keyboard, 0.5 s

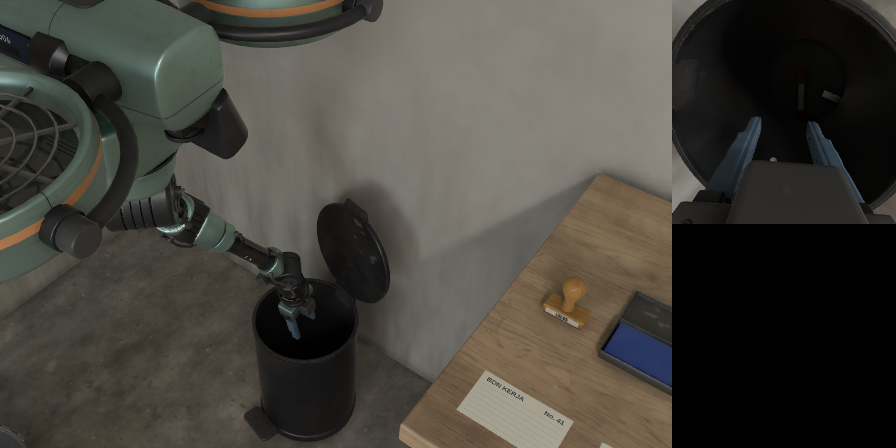R -67 1388 1078, 11 98 18, -55 21 -81, 50. Camera 1720, 0 70 71, 100 -1 0

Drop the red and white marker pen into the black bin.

> a3 r18 s4 k1 z7
